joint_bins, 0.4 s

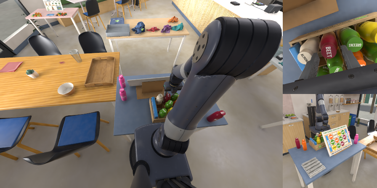R joints 18 21 114 0 45 -17, 364 -100 1014, 0 0 -100, -2 -100 0, 52. Torso joints 590. Base. Head -6 57. Camera 10 146 1602, 54 -6 -84, -11 -99 0

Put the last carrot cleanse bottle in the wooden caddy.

169 115 114 128 155 87 120 128 128 128 128 128 128
